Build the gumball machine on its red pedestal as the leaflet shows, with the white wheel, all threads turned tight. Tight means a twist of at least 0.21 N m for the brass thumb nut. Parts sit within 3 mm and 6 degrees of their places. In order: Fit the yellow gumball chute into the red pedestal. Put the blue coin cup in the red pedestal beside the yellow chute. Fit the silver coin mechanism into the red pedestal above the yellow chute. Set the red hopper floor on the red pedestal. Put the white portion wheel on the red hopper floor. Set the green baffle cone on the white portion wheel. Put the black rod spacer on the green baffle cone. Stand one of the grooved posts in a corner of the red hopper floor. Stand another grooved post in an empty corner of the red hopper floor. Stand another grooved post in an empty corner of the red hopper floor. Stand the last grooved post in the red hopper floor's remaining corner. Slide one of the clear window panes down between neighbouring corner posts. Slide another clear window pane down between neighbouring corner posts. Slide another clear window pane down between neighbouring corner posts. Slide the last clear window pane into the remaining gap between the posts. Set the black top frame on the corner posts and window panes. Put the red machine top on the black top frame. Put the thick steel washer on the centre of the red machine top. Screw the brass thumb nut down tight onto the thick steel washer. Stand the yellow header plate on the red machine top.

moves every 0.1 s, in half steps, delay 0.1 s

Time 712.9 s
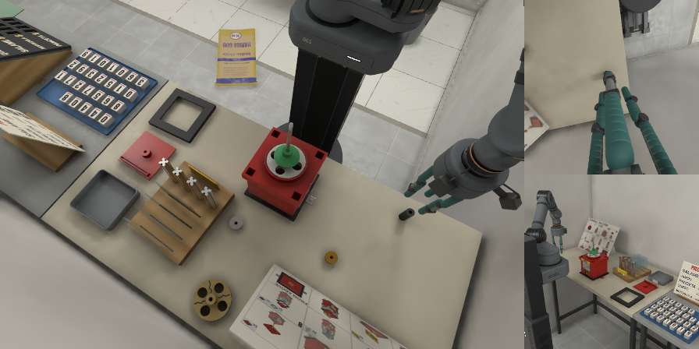C565 R592661304499600501502499600042e586546346

R501530498
R498512499
R498502499
hold
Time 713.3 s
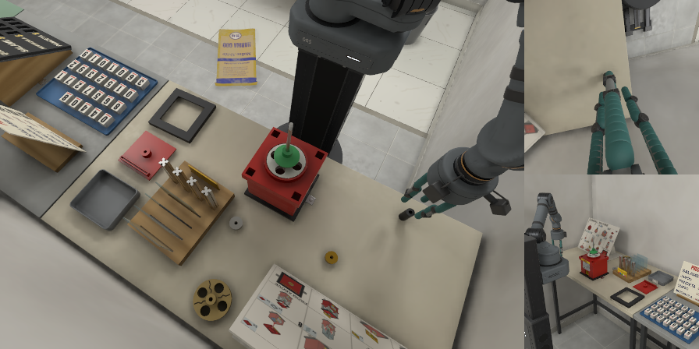C565 R592665304500600500502500600042e587549345

hold
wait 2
R500500500500502500500
hold
hold
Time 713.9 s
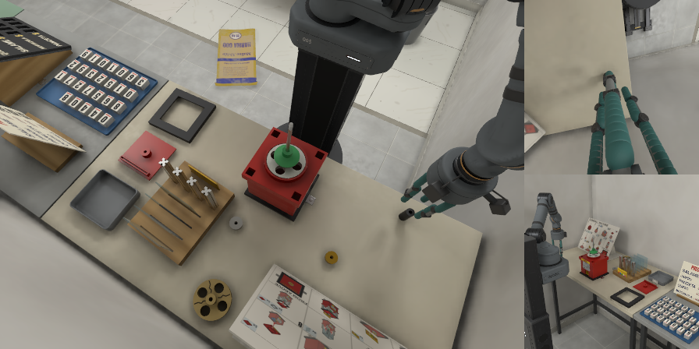C565 R592665304500600500503500600042e586549345

R499510489
R497522480
R498536485
R500542494501498498500
